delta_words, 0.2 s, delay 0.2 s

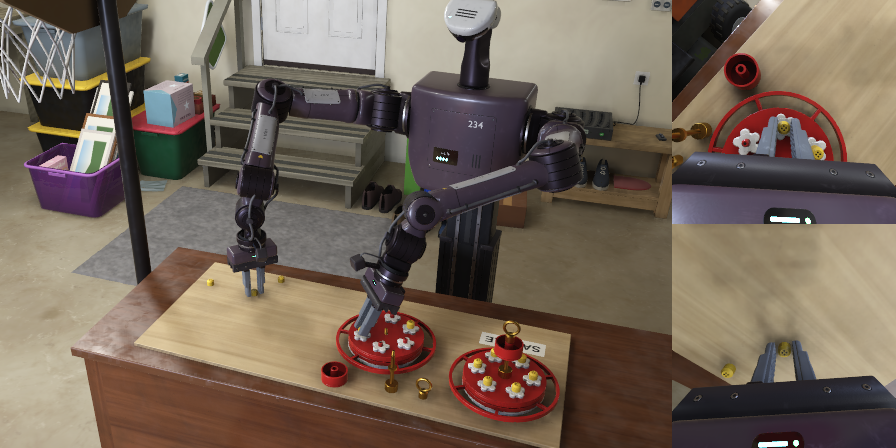R -188 930 1437, 0 100 0, -90 0 -44, 21. L 65 881 1220, -40 91 -12, -28 0 96, 16. Base. Camera 954, 0 46 89, 100 -1 0

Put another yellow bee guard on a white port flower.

R up 2 near 1 tipaway 0 close 21 L up 2 tipaway 0 open 12 B500500500
